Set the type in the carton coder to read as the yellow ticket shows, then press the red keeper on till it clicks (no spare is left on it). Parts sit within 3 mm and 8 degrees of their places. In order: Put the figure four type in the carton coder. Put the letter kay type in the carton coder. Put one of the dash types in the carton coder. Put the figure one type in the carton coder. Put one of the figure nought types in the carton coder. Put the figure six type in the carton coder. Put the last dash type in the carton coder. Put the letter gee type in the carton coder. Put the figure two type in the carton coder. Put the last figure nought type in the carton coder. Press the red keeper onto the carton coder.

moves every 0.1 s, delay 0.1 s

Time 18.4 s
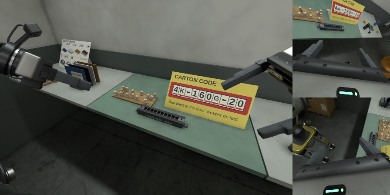C534 R543533298423563507495483598110e612544244 L455538329573559535560469426110e388564277 E529534

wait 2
L502500502500501500500
L505501505500502501500e501498507
L508501507501502502500e503497512
L511501509501503503500e503496515
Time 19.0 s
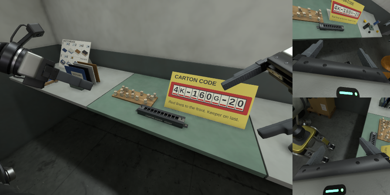C534 R543533298423563507495483598110e612543244 L456539330573559533559469426110e388564278 E529534

L513502511501504503500e504493517
L514503514501504504500e504491519
L515504515501504506500e504488520
L515505516502503507500e504487519
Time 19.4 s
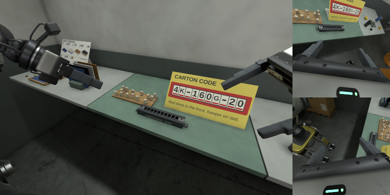C534 R543533298423563507495483598110e612543244 L461540335572563530556473422110e389561286 E529534

L513505517503503508500e503484518
L510506517503502509500e503483517
L507506517503501510500e503483515
L504506516503500510500e502483512
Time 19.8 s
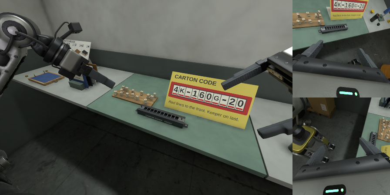C534 R543533298423563507495483598110e611543244 L467542342564571529556483419110e391553294 E529534

L500506516503499509500e502484509
L498506515502498508500e500486506
L497505513502498507500e499488504
L496504510502498506500e500491503
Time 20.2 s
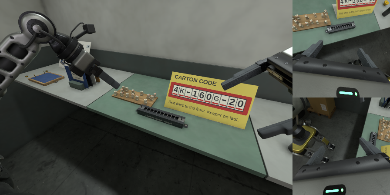C534 R543534298423563507495483598110e612544243 L467545349553578533558494419110e391546298 E529534

L496503507501499504500e501493502
L498502504501499502500e499496500
Le500498500
L500500500500500501500
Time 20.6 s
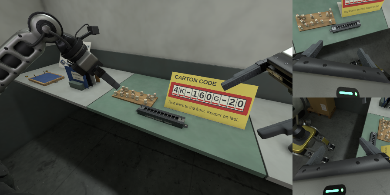C534 R543534298423563507495483598110e612544243 L466546353547581535560500420110e391543299 E529534

hold
hold
hold
B502500506
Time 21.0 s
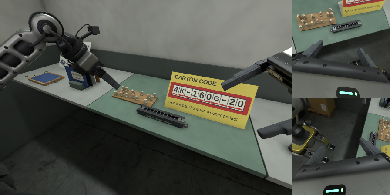C534 R543534298423563507495483598110e612544243 L466547353547581535560500420110e391542299 E529534

B507500519
L499500501 B514500534
B520501548
L499501501 B523501558
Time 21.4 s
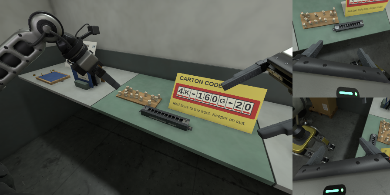C534 R543534298423563507495483598110e612544244 L466546353547581535560500420110e391542299 E529534

R499500501 B526502565
B527502569
R499500501 B527502569
B525501564
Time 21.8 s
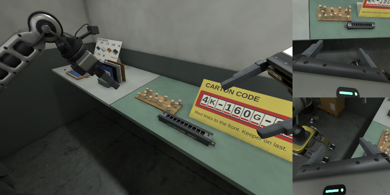C534 R543534298423563507495483598110e611544244 L465547353547581535560500420110e391543299 E529534

B522501556
B518501545
B513501532
R501500499 B506500517
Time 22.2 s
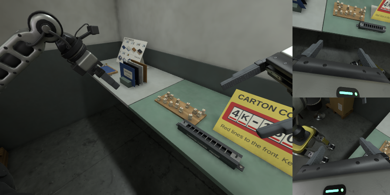C534 R543534298423563507495483598110e611544244 L466547353547581535560500420110e391543299 E529534

L501499499 B505500501
B513500482
L502501501500500500500 B526499464
R503502502 B537498450
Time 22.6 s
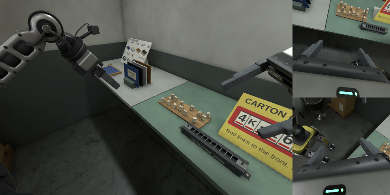C533 R543533298423563508495482598110e612544244 L466546353547581536560500420110e391542300 E529534

R503501501 L503501502 B544498441
B546498439
B542498445
B534498456
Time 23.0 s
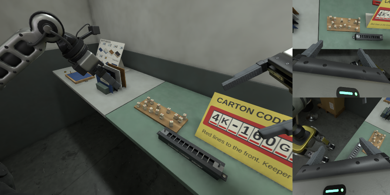C534 R544534298423563507495483598110e612544243 L466547353547581535560500420110e391541299 E529534

L499499498 B521499472
B508500489
R497499498 L497499498
hold
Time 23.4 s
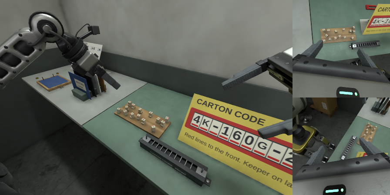C534 R544534298422563507495483598110e611544243 L466547353547581535560500420110e390542299 E529534

hold
hold
hold
R501500500500501500500 L500501501
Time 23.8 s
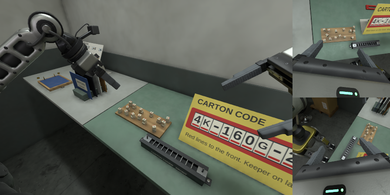C534 R543534298423563507495483598110e612544243 L466547353547581535560500420110e391542299 E529534

R505500499499505499500 L502505505499500502500
R512501498498510498500 L503510511498500503500e501486504
R524502495498516498500 L505516518496499504500e514508517
R535503493497520497500 L508523525496500505500e525523526
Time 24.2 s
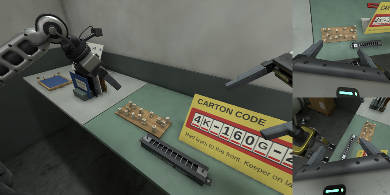C534 R547534297425565515506485599110e615543237 L466550356544583533560500420110e393541302 E529534

R547504491496524497500 L512530533495500507500e534526530
R557504489495527497500 L513537539494499508500e541525531
R563505487494529497500 L513535537495500508500
R564506487493530497500 L510530530496500507500
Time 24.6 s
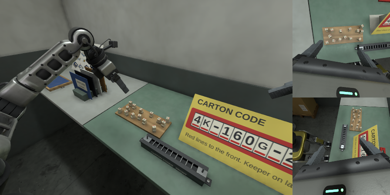C534 R566536294436569534538489592110e621542221 L471562369536589527560499420110e405549312 E529534

R564505487493531498500 L507521522497499505500
R564505488493531499500 L504514515498499504500
R556505489494528499500 L502508509
R545504491495524500500 L501504504499500501500
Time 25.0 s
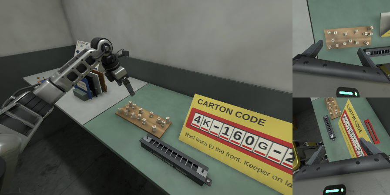C534 R598538288462575553579497561110e623537198 L474572380528594521561500420110e417553319 E529534

R532502494496518500500 L500501501
R520502496497513500500
R509501498498509500500
R502500499499504500500
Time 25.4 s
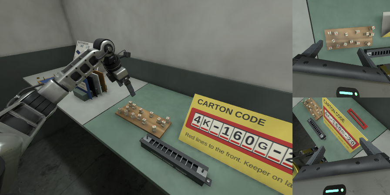C534 R611539285476578557592500539110e623536193 L475573381528594521560500420110e417553320 E529534

hold
hold
hold
Le494490500
R500500501 Le489481500
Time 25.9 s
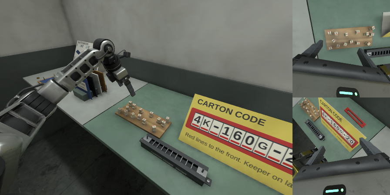C534 R611539285477579557593500537110e623536193 L475573381528594521561500420110e417553320 E529534

Le490480500
L500500500500500500500e491482499
Le492482499
Le493482499
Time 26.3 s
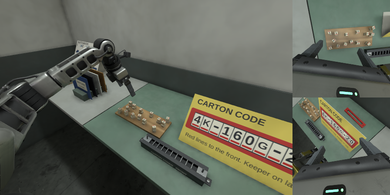C534 R611539285477579557593500538110e623536194 L475573381527594521561500420110e412543319 E529534

Le495485499
Le496486499
Le496485499
Le496484499
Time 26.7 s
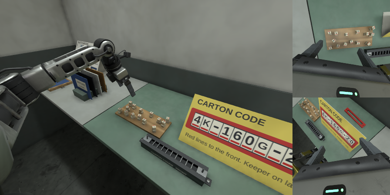C534 R611539285477579557593500538110e623536194 L475573381527594521561500420110e410536319 E529534

Le497485499
Re500498498 Le498485499
Le499485498
Le500485499
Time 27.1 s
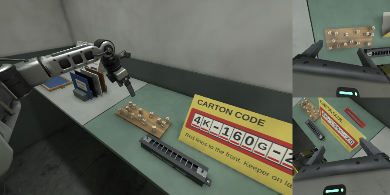C534 R611540285477579557593500538110e623536193 L475574381527594521561500420110e409531318 E529534

Le500486499
Le500487499
hold
hold
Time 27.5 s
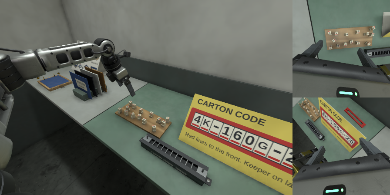C534 R611539285477579557593500538110e623536194 L475573381527594521561500421110e409525318 E529534

hold
hold
L499503501501495499460
L499507503502488498460e496500497
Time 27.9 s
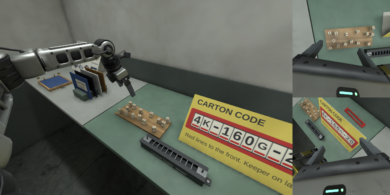C534 R611540285477579557593500538110e623536193 L475573381527594521561500421110e409525317 E529534

L497515506504481496460e494502496
L496523510506474495460e494505496
L494532513508467495460
R500500500 L493535514510463495490
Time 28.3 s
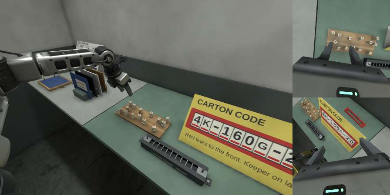C534 R611539285477579557593500538110e623536194 L473580383524591534580500441037e407525316 E529534

L495532512509467496500
L496527509508474497500
L497520506506482498500
L498515503504488499500
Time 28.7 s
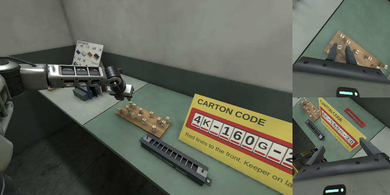C534 R611539285477579557593500538110e623536194 L471593389508584554599500485027e410529318 E529534

L499509501502493500500
L500504500
L499501500500499500500
hold
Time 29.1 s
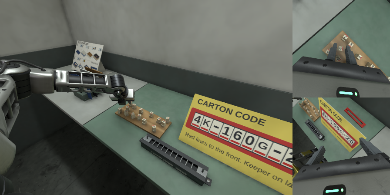C534 R611539285477579557593500538110e623536194 L470598389502582557600500497027e412531320 E529534

hold
hold
L502505500
L503511500500499500500
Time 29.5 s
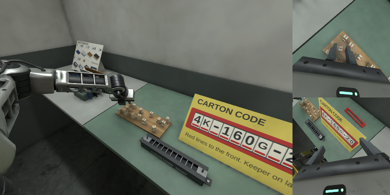C534 R611539285477579557593500538110e623536194 L470598389502582557600500497027e412531320 E529534

L502516500
L500517500
L500513500e503500502
L500509500
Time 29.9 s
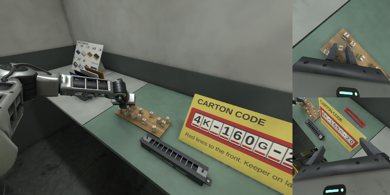C534 R611539285477579557593500538110e623536194 L471605389501582557600500498027e414533321 E529534

L500504500
L500503500
hold
hold
